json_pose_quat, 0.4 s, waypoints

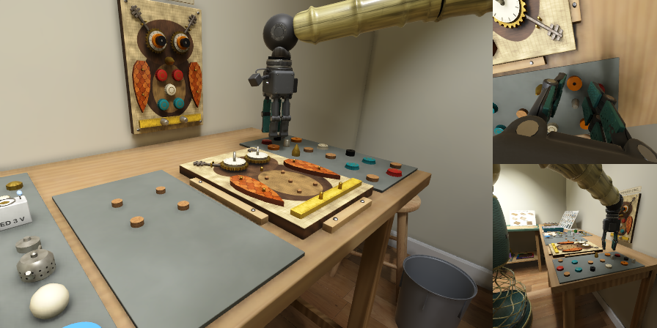R 788 -359 844, 0 0 -100, 91 -42 0, 41. Camera 288 202 1008, 69 -64 -34, -67 -74 3
{"arm": {"position": [0.788, -0.359, 0.844], "rotation": [0.002, 0.843, 0.538, -0.001], "gripper": 0.041}}

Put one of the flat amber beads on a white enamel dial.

{"arm": {"position": [0.788, -0.360, 0.806], "rotation": [-0.002, 0.841, 0.541, -0.001]}}
